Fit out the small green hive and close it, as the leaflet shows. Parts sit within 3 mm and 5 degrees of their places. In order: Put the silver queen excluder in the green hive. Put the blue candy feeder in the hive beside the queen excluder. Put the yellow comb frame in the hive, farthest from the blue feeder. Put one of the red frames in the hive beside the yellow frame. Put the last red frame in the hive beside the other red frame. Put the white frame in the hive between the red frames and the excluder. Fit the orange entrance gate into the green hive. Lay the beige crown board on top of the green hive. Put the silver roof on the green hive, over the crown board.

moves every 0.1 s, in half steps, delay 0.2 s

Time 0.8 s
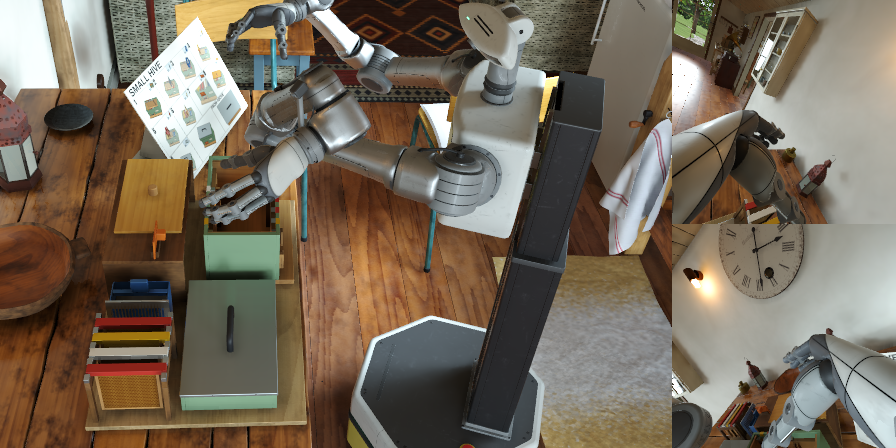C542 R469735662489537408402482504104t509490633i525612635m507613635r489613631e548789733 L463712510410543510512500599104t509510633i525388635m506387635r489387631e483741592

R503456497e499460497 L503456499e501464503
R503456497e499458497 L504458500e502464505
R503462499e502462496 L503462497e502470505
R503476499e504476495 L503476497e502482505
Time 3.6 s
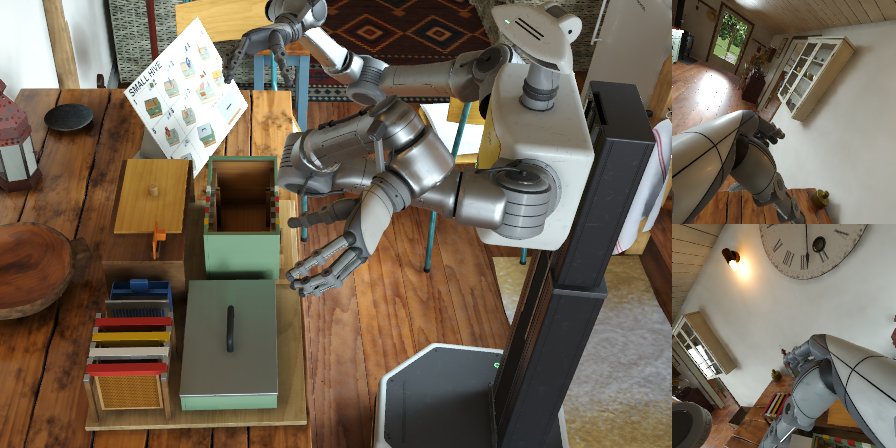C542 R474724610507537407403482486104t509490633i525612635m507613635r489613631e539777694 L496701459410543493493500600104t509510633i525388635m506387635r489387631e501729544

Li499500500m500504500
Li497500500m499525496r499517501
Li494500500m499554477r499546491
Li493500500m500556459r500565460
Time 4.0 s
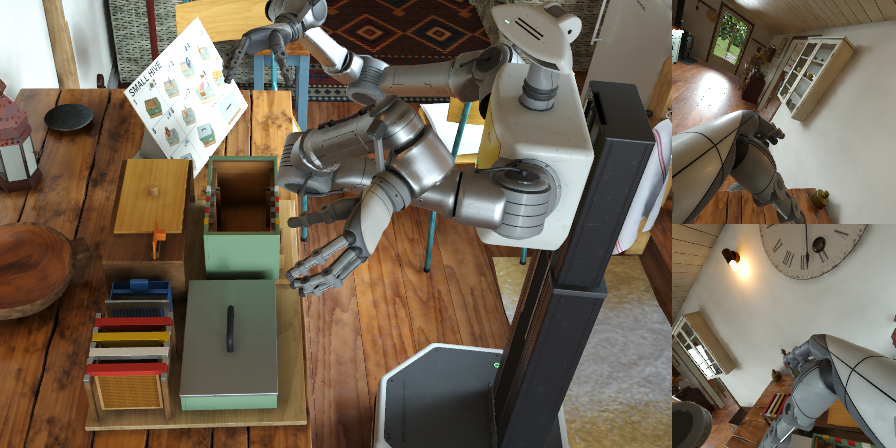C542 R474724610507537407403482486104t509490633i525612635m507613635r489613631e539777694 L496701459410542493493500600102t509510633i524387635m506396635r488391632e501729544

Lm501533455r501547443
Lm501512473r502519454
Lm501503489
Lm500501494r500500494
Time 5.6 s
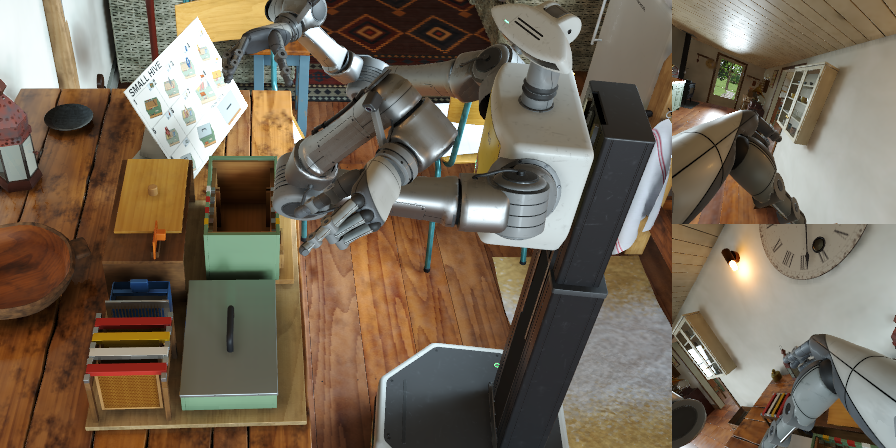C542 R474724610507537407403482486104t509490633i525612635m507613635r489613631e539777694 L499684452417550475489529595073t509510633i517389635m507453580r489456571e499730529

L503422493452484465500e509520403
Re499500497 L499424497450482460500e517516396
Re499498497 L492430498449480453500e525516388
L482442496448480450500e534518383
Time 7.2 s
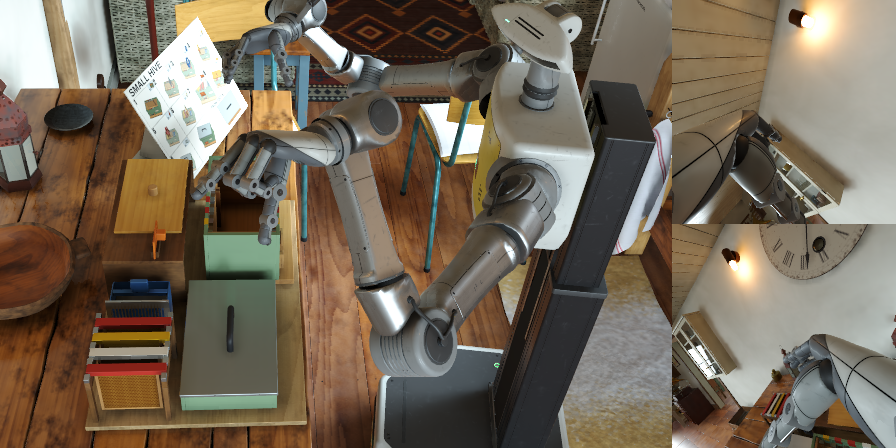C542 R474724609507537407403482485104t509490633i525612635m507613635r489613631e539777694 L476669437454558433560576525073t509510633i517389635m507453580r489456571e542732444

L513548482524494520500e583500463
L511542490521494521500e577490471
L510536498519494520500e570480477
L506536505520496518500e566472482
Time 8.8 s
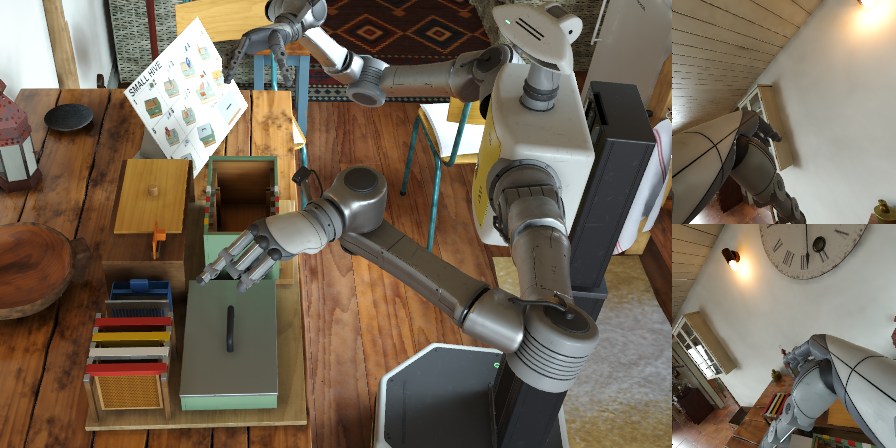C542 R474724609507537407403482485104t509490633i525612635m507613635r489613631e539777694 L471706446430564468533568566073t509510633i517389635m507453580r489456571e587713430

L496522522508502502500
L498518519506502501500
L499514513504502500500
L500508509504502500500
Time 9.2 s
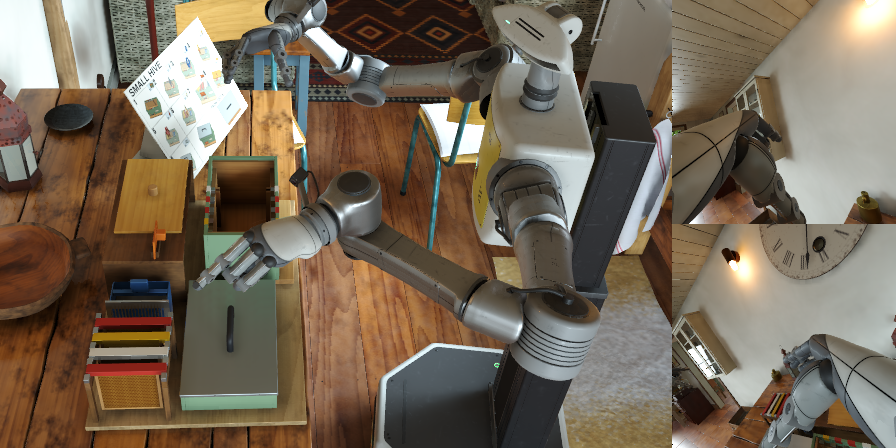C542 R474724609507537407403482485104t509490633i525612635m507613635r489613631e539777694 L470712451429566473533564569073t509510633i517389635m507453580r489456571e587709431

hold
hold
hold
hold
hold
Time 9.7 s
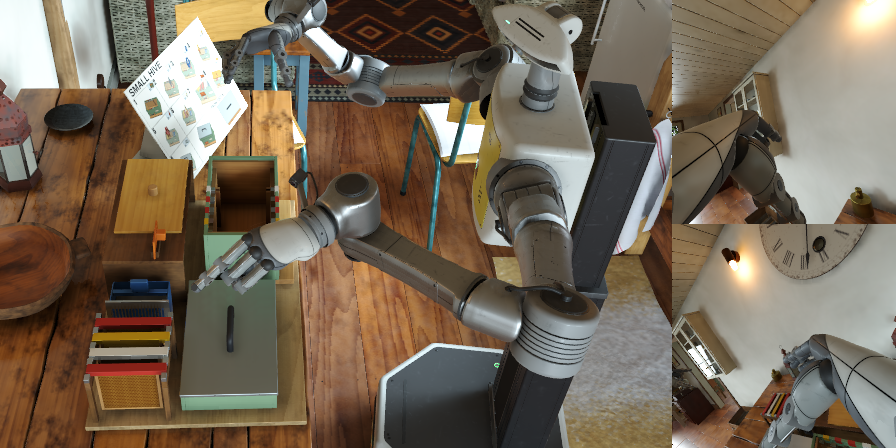C542 R474724609507537407403482485104t509490633i525612635m507613635r489613631e539777694 L469713452429566475534562570073t509510633i517389635m507453580r489456571e587709432

L507494503
hold
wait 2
R505486527 L499510502502508495500t501495501i500503501
R508472554 L497524501504518486500t501492501i499506501
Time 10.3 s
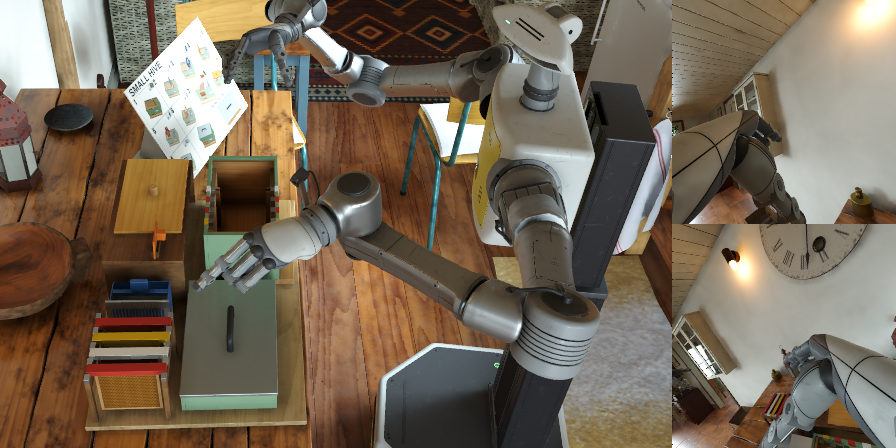C542 R474724609507537407403482485104t509490633i525612635m507613635r489613631e539777694 L470713452429566475534562570073t509510633i517389635m507453580r489456571e587709431

R512462576 L501532498507526481500t502490500i500509500e519540487
R512456585 L503534497509530480500t502490500i500510500
R511454591 L507532494508534482500t502490500i500509500
R510452593 L509526495507536485500t502490500i500509500
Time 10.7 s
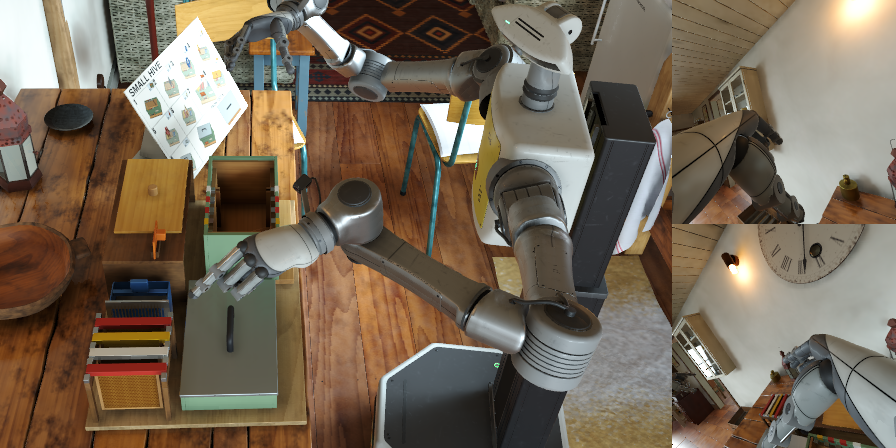C542 R475719618507537407403482486104t509490633i525612635m507613635r489613631e541774698 L469718452433573485546557568061t510502634i516397636m507453580r489456571e589715430

R511454591 L514518493505536489500t502490500i500510500
R511456586e507468523 L517512492505538494500t502489500i500510499
R511462573 L518506495503540499500t502490500i500510500
R507470556 L518504495501540503500t502491500i500510500
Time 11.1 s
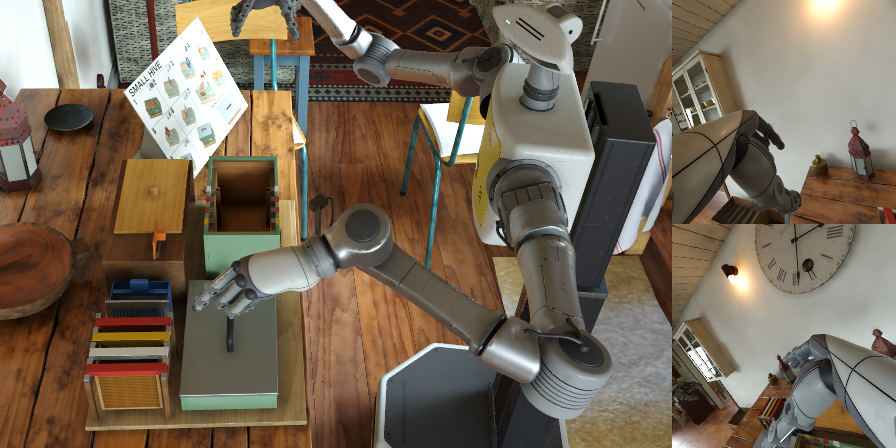C542 R477709640507537407403482486104t509490633i525612635m507613635r489613631e544766707 L471725451441581507570546554040t512488634i516411636m507453580r489456571e596730427

R506482531 L517502497499538506500t501492500i500510500
L513502501497536507500t501493500i500511500
R502500501 L506506507495536511500t501493500i500505500e513510500
R502500501 L496510514494536513500t501493500i500505500
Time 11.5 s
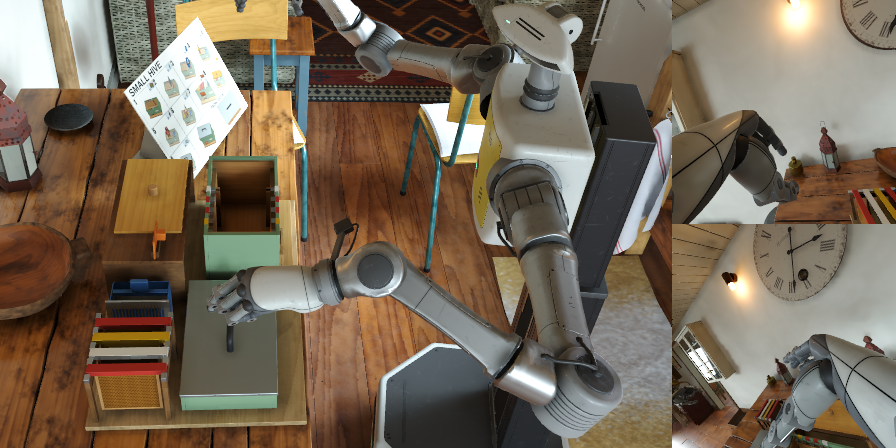C542 R478704649507537407403482486104t509490633i525612635m507613635r489613631e545763709 L474726451444580522581547535024t514477634i517422636m507453580r489456571e600738426

L488518521493536515500t501497500
L479522532492536514500t501497500
L472532542488536512500t500494499i500508498m500500499r500500499
L463536551486536511500t500501500i500501500m500499500r500501500
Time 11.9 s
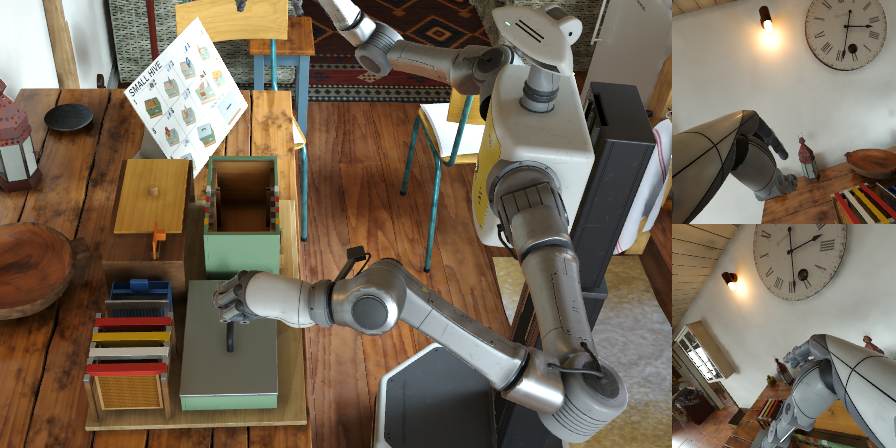C542 R478704649507537407403482486104t509490633i525612635m507613635r489613631e545763709 L472729455445576535582556508012t515470634i517429636m507453580r489456571e601739426

L458536562485536509500t500499500i500503500m500499500r500501500
L456534568483534508500t500502501i500497501m500500501r500500501
L456534572481534507500
L455532574479534508500e413522513
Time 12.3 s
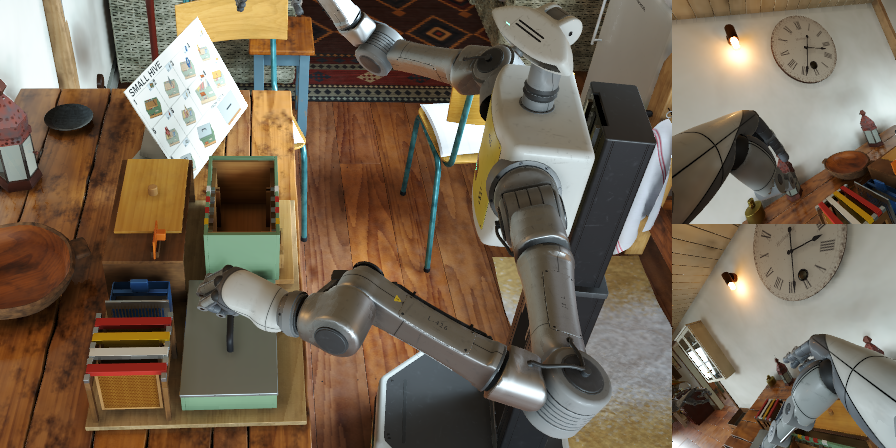C542 R478704649507537407403482486104t509490633i525612635m507613635r489613631e545763709 L464737466449576541577561481009t516468634i517433635m507452580r489457571e591735427

L457530575479534508500
L456530577477532507500
L458530578475532506500
L458526578475530506500
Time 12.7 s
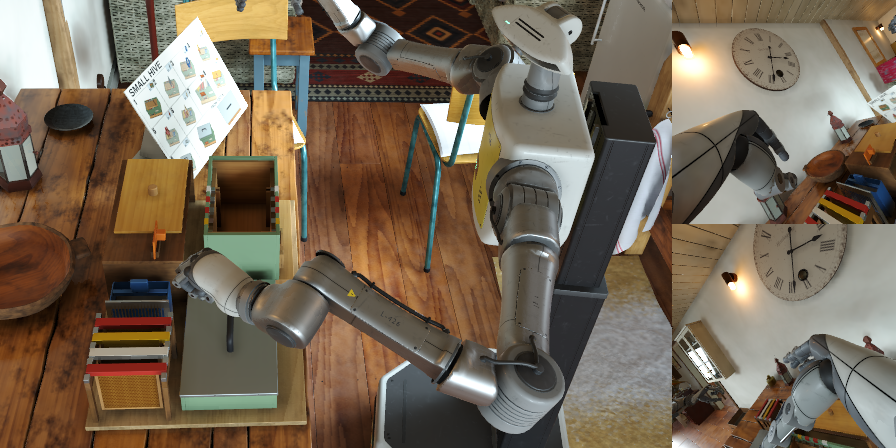C542 R478704649507537407403482486104t509490633i525612635m507613635r489613631e545762709 L454744481455579542566561455011t515469635i517431636m507453581r489457572e573742430

L459526576474530508500
L458524573474530508500
L459524571472528509500
L457524570472526509500
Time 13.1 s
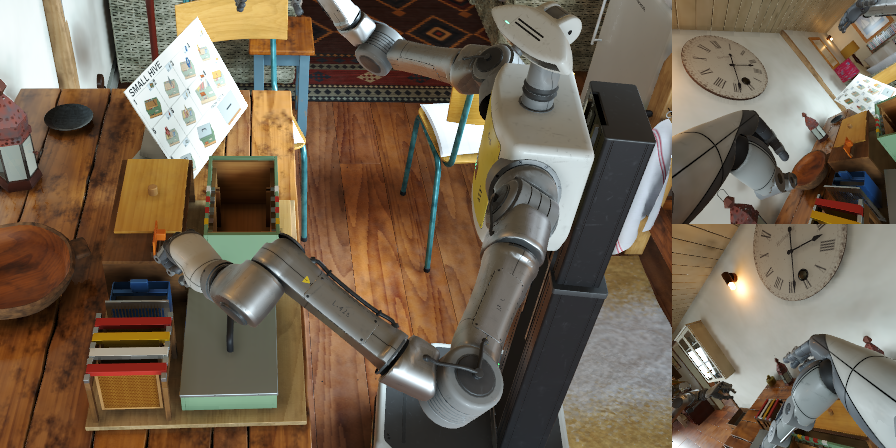C542 R478704649507537407403482486104t509490633i525612635m507613635r489613631e545762710 L445750496460584536550553432011t515469635i517431636m507453581r489457572e553749438

L457526570472526509500
L455528570472524509500
L454532567470522508500
L454534567468522507500
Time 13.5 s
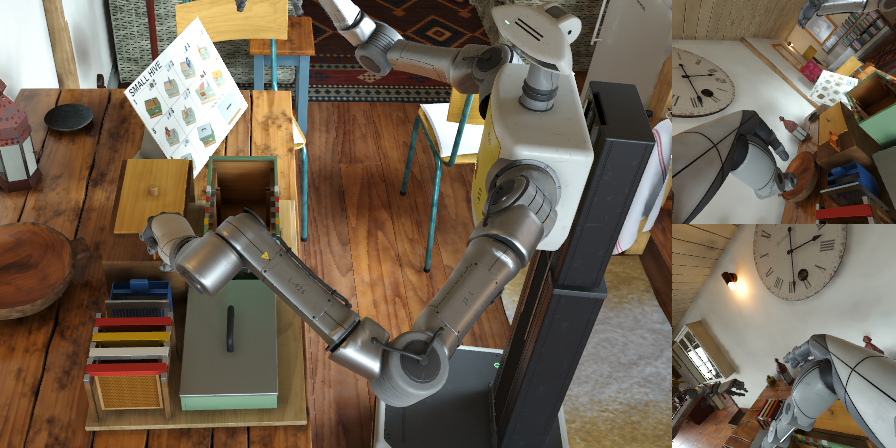C542 R478704649507537407403482486104t509490633i525612635m507613635r489613631e545762710 L435757510462588527532540414011t515469635i517431636m507453581r489457572e536751450

L453540569468522507500
L454548567468520507500
L458568558471516506500
L468586545476510504500e463516558
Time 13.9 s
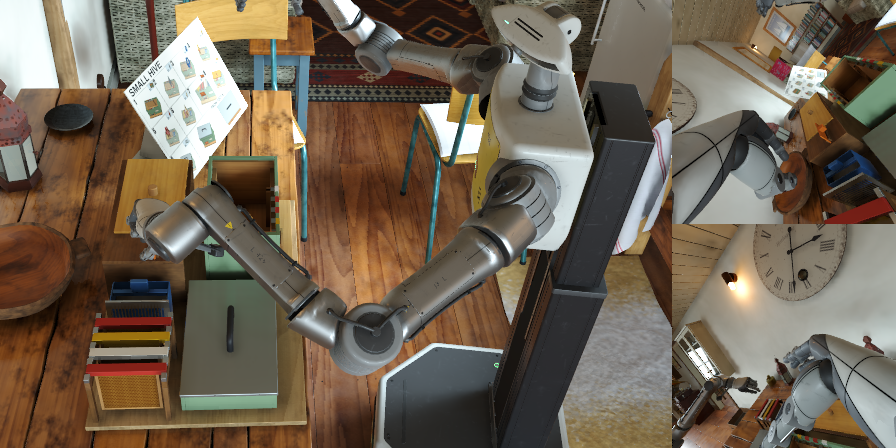C542 R478704649507537407403482486104t509490633i525612635m507613635r489613631e545762710 L424765524461591513515521403011t515469635i517431636m507453581r489457572e521750465

L484598526488506503500e484532535
L497596507
R503498497 L503586497
L503570497
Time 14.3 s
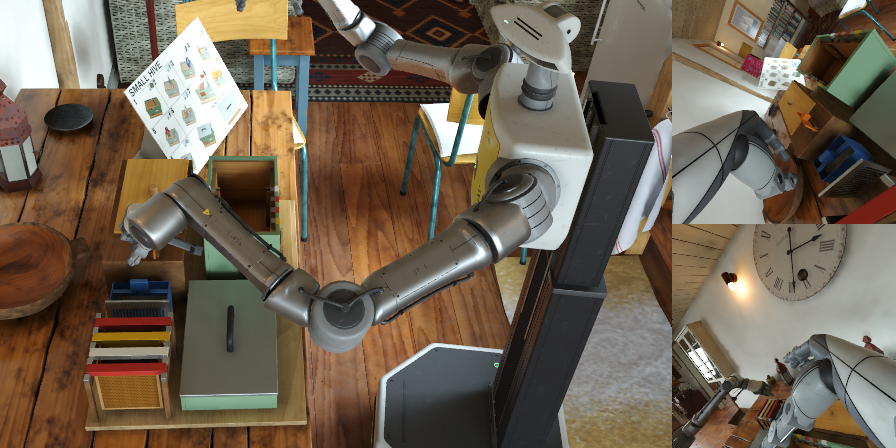C542 R477704650507537407403482486104t509490633i525612635m507613635r489613631e545762710 L418781532459591503508507401011t515469635i517431636m507453581r489457572e517753472

L503542499
L503516499
hold
hold
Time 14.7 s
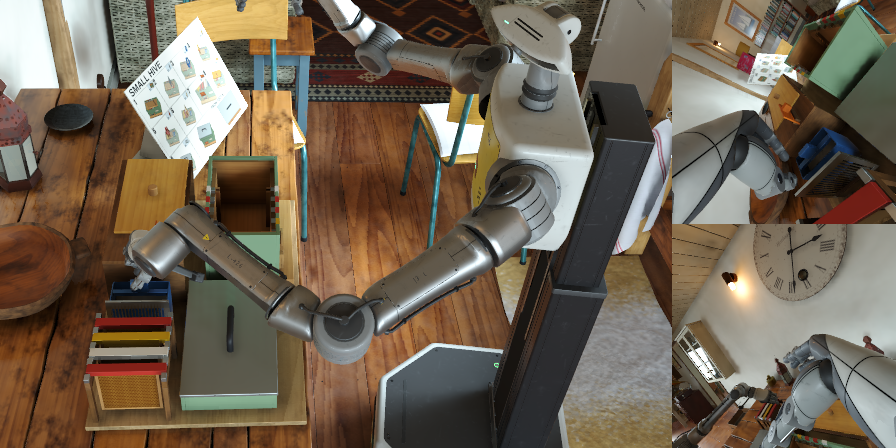C542 R478704649507537407403482486104t509490633i525612635m507613635r489613631e545763710 L418796532459591504508507401011t515469635i517431636m507453581r489457572e518761473

hold
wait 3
R505496498 L502498496
hold
hold
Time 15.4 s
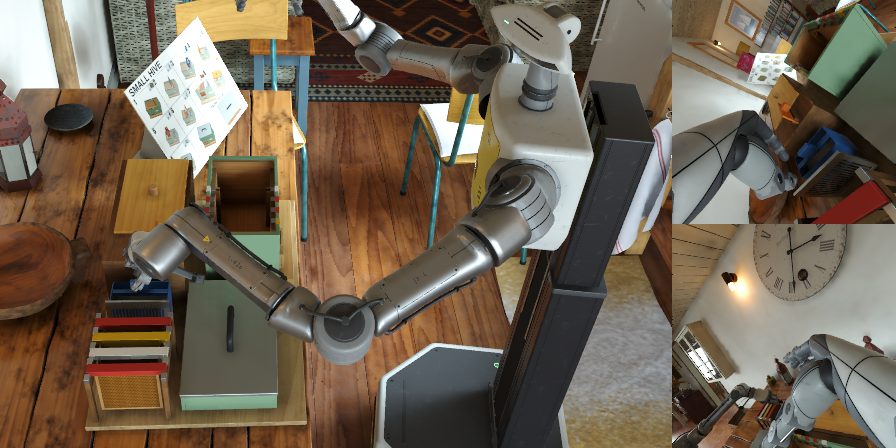C542 R478704650507537407403482486104t509490633i525612635m507613635r489613631e545763710 L418796531459591504508507401011t515469635i517431636m507453581r489457572e519761473

hold
L497520497498502499500
L494544493
L494556495
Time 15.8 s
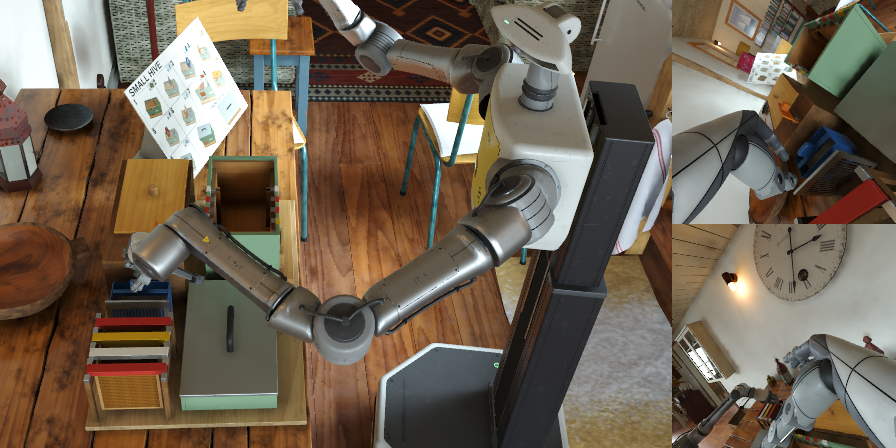C542 R478704649507537407403482486104t509490633i525612635m507613635r489613631e545762710 L418796531459591504508507401011t515469635i517431636m507453581r489457572e518761473

L497552497
L502542496499502502500
L503532499
L503526499
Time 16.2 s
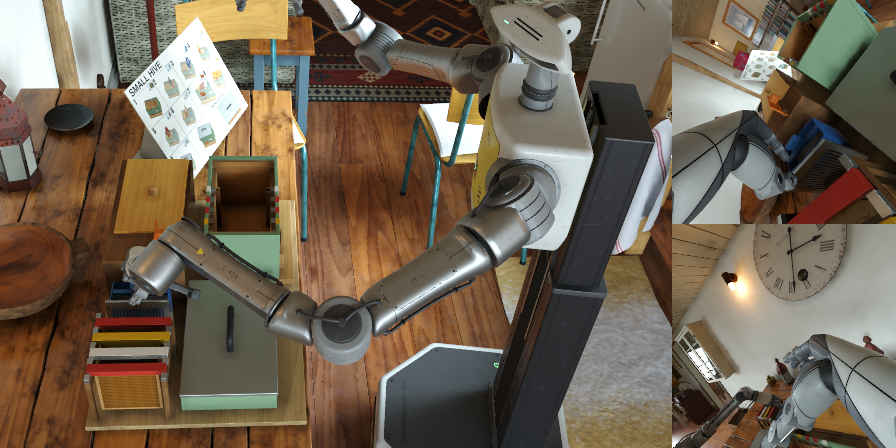C542 R478704649507537407403482486104t509490633i525612635m507613635r489613631e545762710 L416807530460591503507507400011t515469635i517431636m507453581r489457572e519766476

L503522499
L503514499
hold
hold
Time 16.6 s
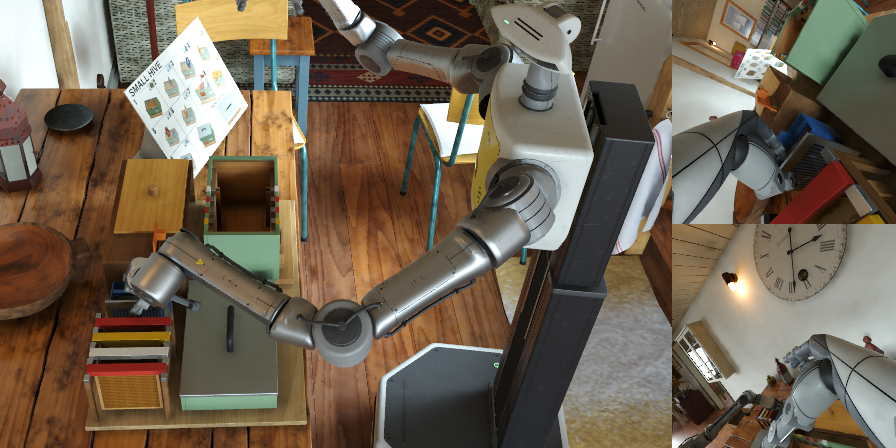C542 R478704649507537407403482486104t509490633i525612635m507613635r489613631e545762710 L416813530459591504506507400011t515469635i517431636m507453581r489457572e519768477

hold
Lt501495500i500504500
Lt501494500i500506500
Lt501494500i500506500
Lt501495500i501506500
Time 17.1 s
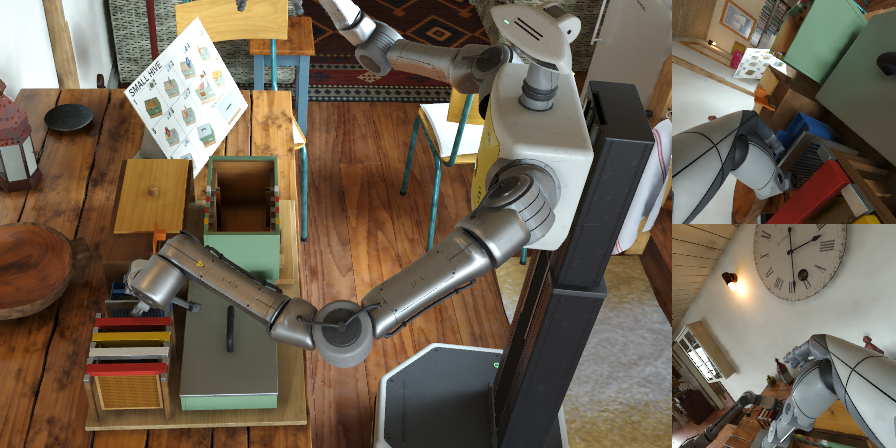C542 R478704649507537407403482486104t509490633i525612635m507613635r489613631e545762710 L416813530459591503506506400007t516466635i517433636m507453581r489457572e519768477

Lt501495500i501506500
Lt501495500i501506500
Lt501495500i501505500
Lt501493498i501508497m500500499r500500499
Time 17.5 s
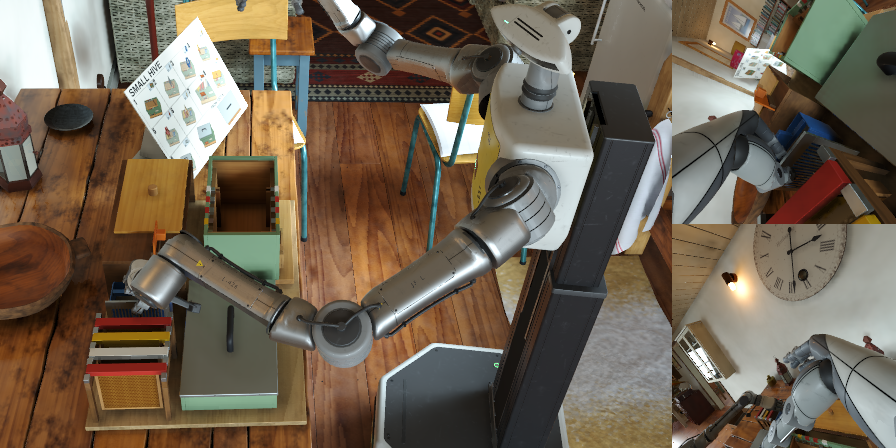C542 R478704649507537407403482486104t509490633i525612635m507613635r489613631e545762710 L416813530459591503506506400000t517460635i518440636m507453581r489457572e519768477

Lt502481492i503520491m500500497r500500497
Lt504469485i506529484m500500496r500500497
L503488499t504465482i506531482r500500497
L504470500t504466483i507533482m500500497r500500497
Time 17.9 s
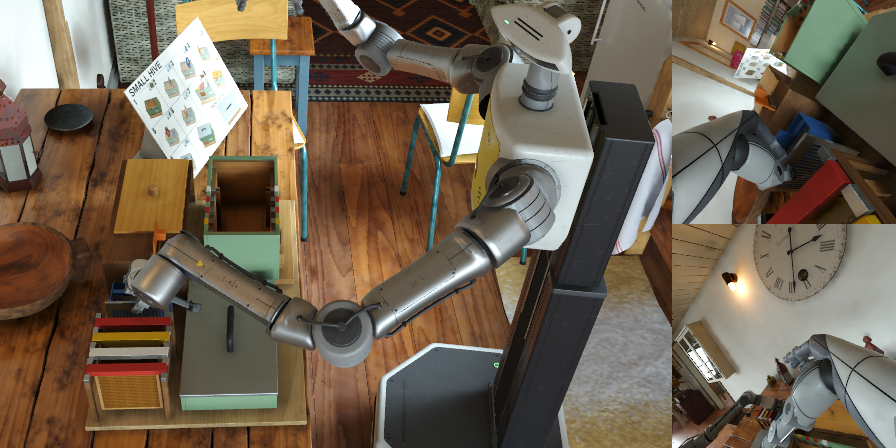C542 R478704649507537407403482486104t509490633i525612635m507613635r489613631e545762710 L416813530459591503506506400000t517459635i518443636m507453579r489457570e519768477

L504446500t504467484m500500497r500500497
L503422499t504468484m500500497r500500497
L501402498t504467484m500500497r500499497e485450495
L502392501t504467484m500500497r500499497e484444497
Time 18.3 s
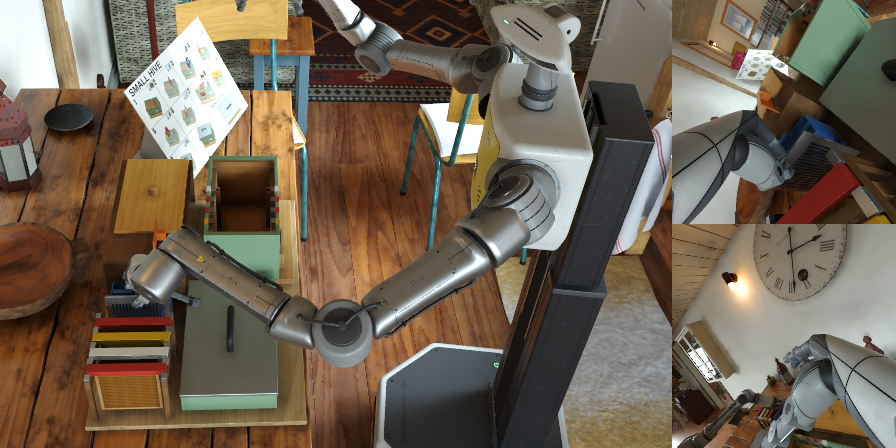C542 R478704649507537407403482486104t509490633i525612635m507613635r489613631e545762710 L416808530459591503506506400000t517457634i518443636m507453575r489457567e519766476

L502386501t504467484m500500497r500499497e482442501
L504384502t504467484m500500497r500499497e482444505
L505390502t504467484m500500497e483446508
L508400510t504467484m500499498r500499499e484450510
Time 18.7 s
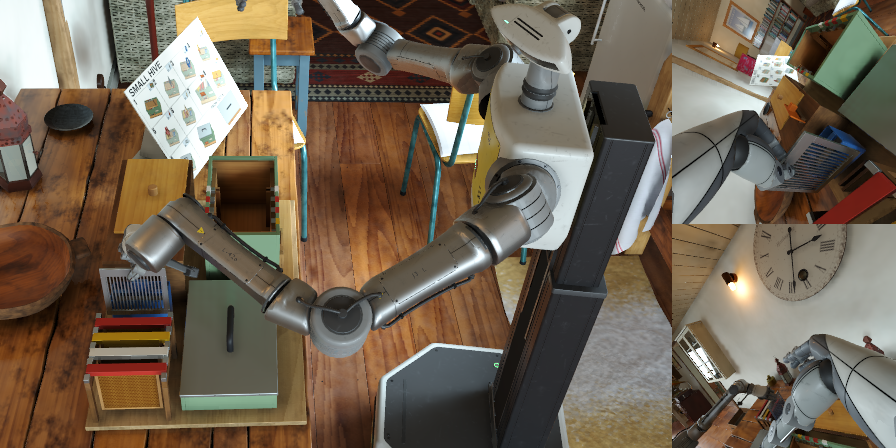C542 R478704649507537407403482486104t509490633i525612635m507613635r489613631e545762710 L416784530459591503506506400000t517457634i518443636m507453571r489455562e516753473

L514424522t504467484m500499498r500498499
L523456537t504467484
L530482554t504467484
L538496570t504467484
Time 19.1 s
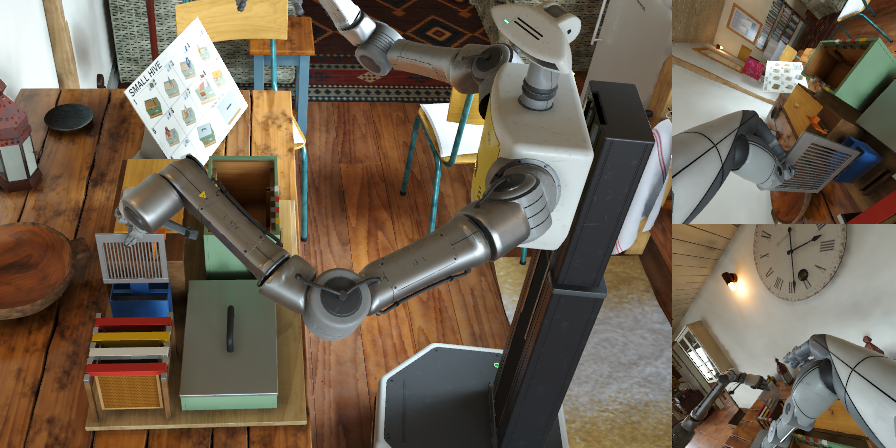C542 R478704649507537407403482486104t509490633i525612635m507613635r489613631e545762710 L418766533459591503506506400000t517457634i518443636m507452568r489453560e514745474

L547500585t504467484
L552500594t504467484
L553498599t504467484
L555498600t504467484
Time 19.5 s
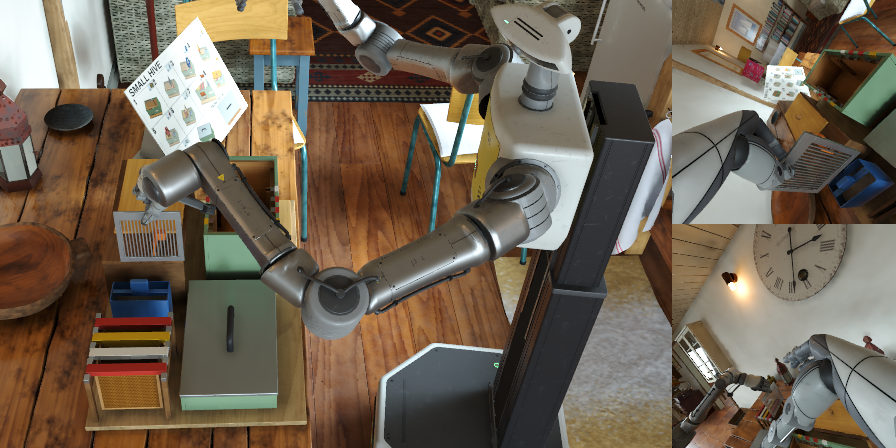C542 R478704649507537407403482485104t509490633i525612635m507613635r489613631e545762710 L426765549459591503506506400000t517457634i518443636m507452567r489453560e513748476

L553498599t503467484
L553500599t503467484
L553500599t503467484
L553500599t503467484
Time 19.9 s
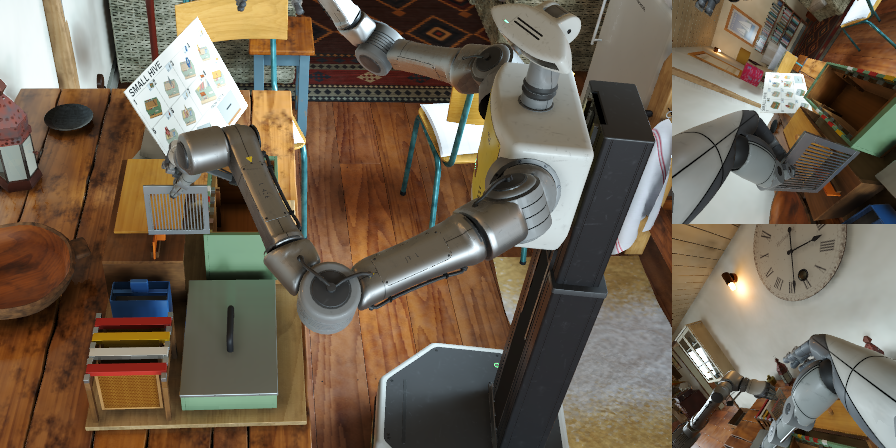C542 R478704649507537407403482485104t509490633i525612635m507613635r489613631e545762710 L436765570459591503506506400000t517457634i518443636m507452567r489453560e510750483

L555498600t503467484
L556498598t503467484
L554500597t503467484
L554504597t503467484
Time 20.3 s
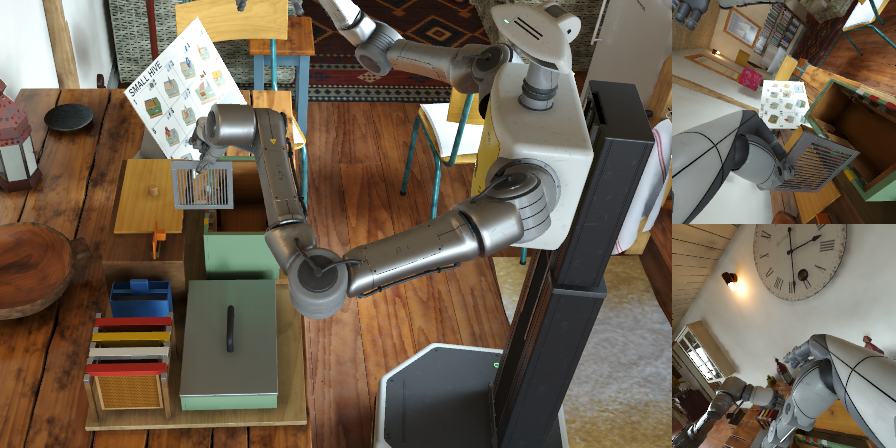C542 R478704650507537407403482485104t509490633i525612635m507613635r489613631e545762710 L447765591459591503506506400000t517457634i518443636m507452567r489453560e506752495

L551516591t503467484
L546536583t503467484i507534481
L538538566t503467484
L530522549t503467484
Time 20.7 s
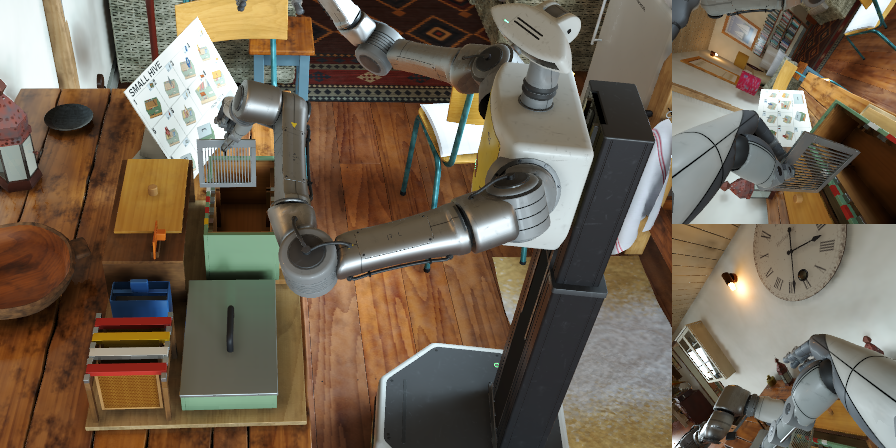C542 R478704650507537407403482486104t509490633i525612635m507613635r489613631e545762710 L457768612459591503506506400000t517457634i518443636m507452567r489453560e503755509

L520504533t503467484
L514500517t503467484
L508498506t503467484
Lt503467484
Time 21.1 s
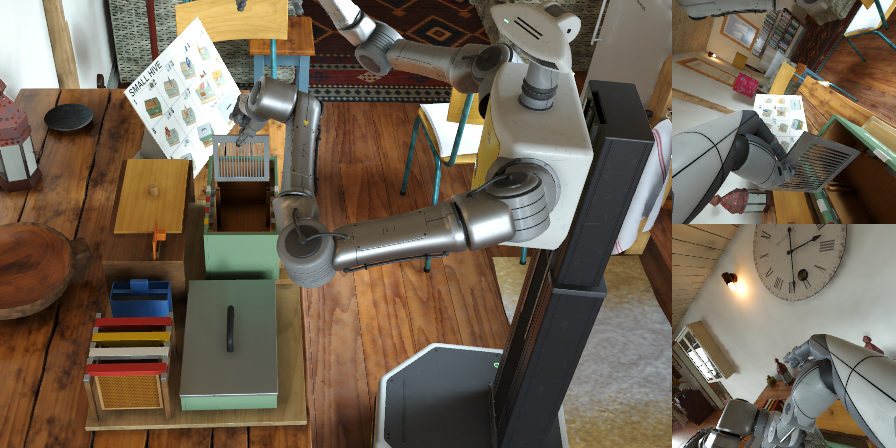C542 R478704650507537407403482486104t509490633i525612635m507613635r489613631e545762710 L462773622459591503506506400000t517457634i518443636m507452567r489453560e503758516

Lt503467484
Lt503467484
Lt503467484
Lt503467484
Lt503467484
Lt503467484
Lt503467484
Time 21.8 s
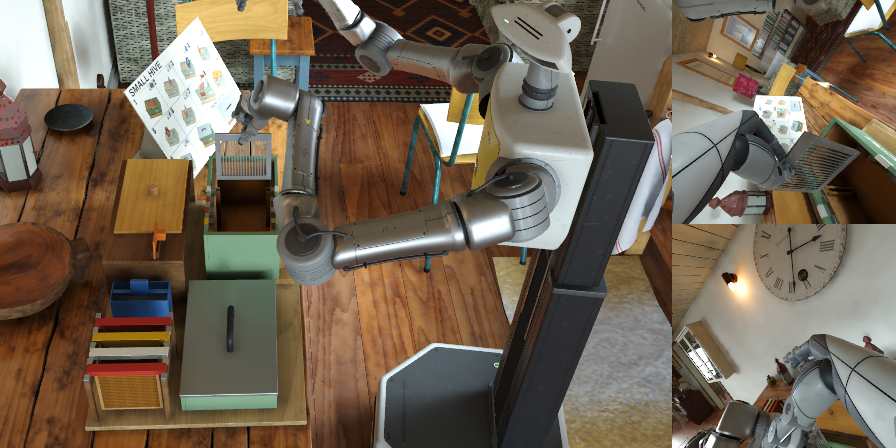C542 R478704650507537407403482486104t509490633i525612635m507613635r489613631e545762710 L463773622459591503506506400000t517457634i518443636m507452567r489453560e503758516

Lt503467484
L502498496t503467484
Lt503467484
Lt503467484
Lt503467484
L503500499t503467484
L501516498502498501500t503467484
L500530500t503467484
L501532498503500499500t503467484
L501524498t503467484
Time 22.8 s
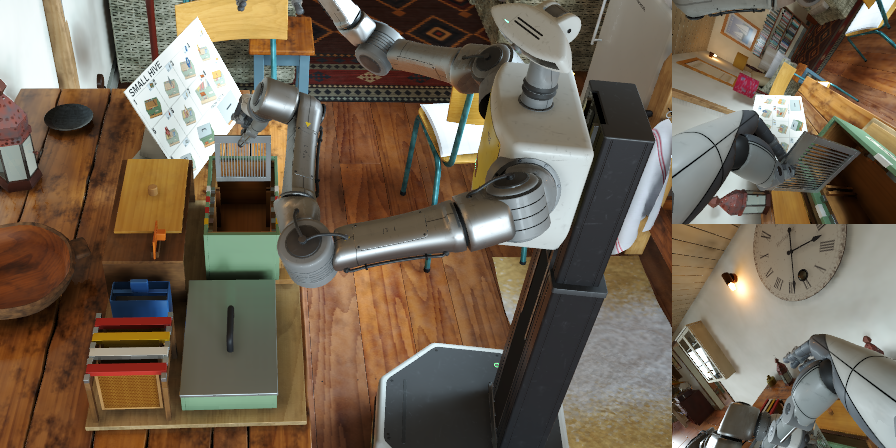C542 R478704650507537407403482486104t509490633i525612635m507613635r489613631e545762710 L462775622459591503507507400000t517457634i518443636m507452567r489453560e503759516

L502520496t503467484
L503520497t503467484
L503518499t503467484
L503516499t503467484
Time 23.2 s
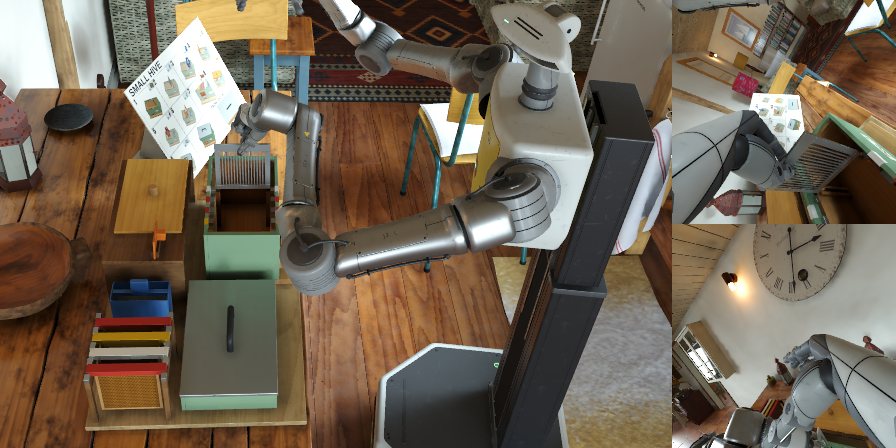C542 R478704650507537407403482486104t509490633i525612635m507613635r489613631e545762710 L462781622459591504507508401000t517457634i518443636m507452567r489453560e505764515

L503510499t503467484
L502504496t503467484
L502500496t503467484
Lt503467484
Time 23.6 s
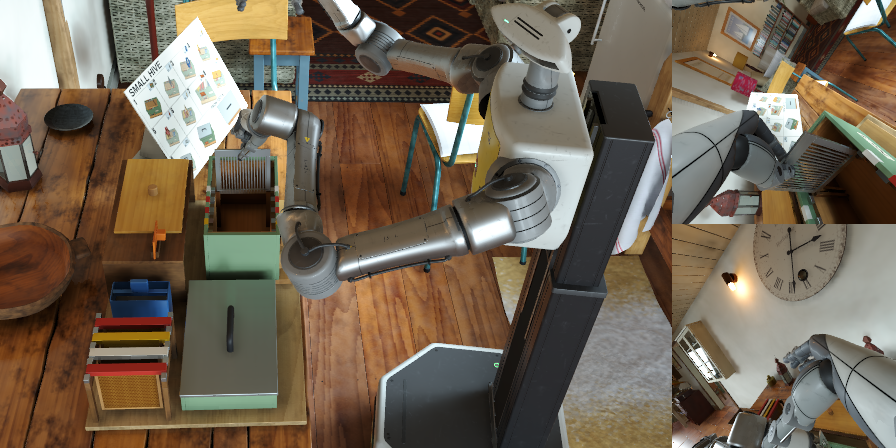C542 R478704650507537407403482486104t509490633i525612635m507613635r489613631e545762710 L462784622459591504507508401000t517457634i518443636m507452567r489453560e505766515

Lt503467484
Lt503467484
L503502497t503467484
L503526499498500499500t503468484
L503554499496502498500t503468484
L503576499496502498500t503467484
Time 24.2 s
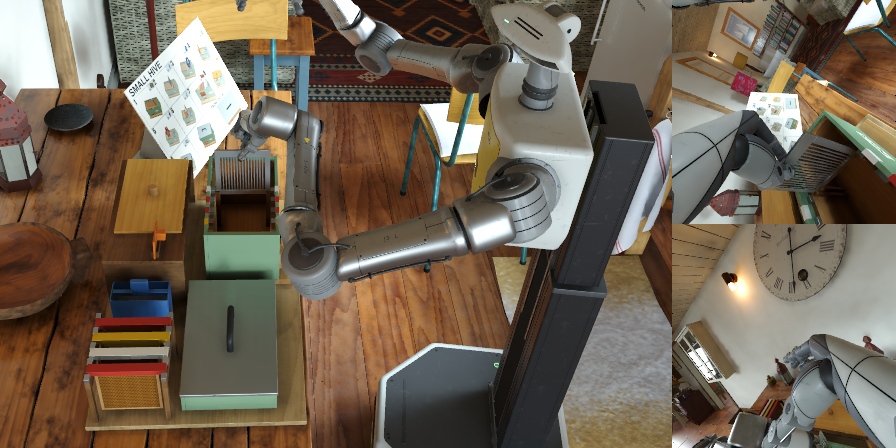C542 R478704650507537407403482486104t509490633i525612635m507613635r489613631e545762710 L462785622459591504507508401000t517457634i518443636m507452567r489453560e506767515

L501582498496502498500t503467484
L502572496497500497500t503468484
L503554499496500498500t503468484
L503540499t503468484
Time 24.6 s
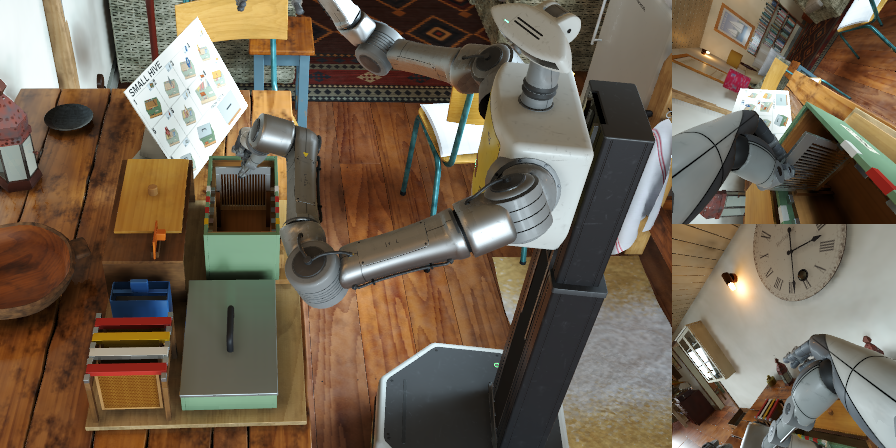C542 R478704650507537407403482486104t509490633i525612635m507613635r489613631e545762710 L462801622461592502506504400000t517457634i518443636m507452567r489453560e509774515

L503530497t503467484
L502516496t503468484
Lt503468484
Lt502468484
